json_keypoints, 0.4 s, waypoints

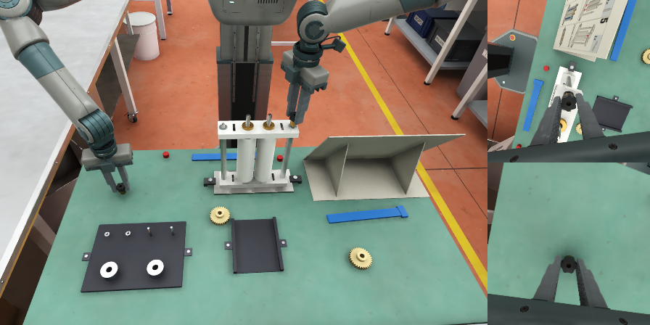R 473 -437 793, -1 0 -100, -17 98 0, 28. L 445 97 1054, 0 0 -100, 90 43 0, 28. Base. Camera 1111 -111 1602, -67 7 -74, 7 100 4
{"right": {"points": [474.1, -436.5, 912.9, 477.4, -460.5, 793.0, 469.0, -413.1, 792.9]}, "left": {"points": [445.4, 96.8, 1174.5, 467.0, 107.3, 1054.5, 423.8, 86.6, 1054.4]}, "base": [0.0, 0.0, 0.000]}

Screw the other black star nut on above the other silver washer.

{"right": {"points": [474.1, -436.4, 912.7, 476.5, -455.7, 792.7, 469.8, -417.8, 792.6]}, "left": {"points": [444.6, 96.1, 1173.7, 453.5, 90.7, 1053.7, 435.9, 101.7, 1053.7]}}
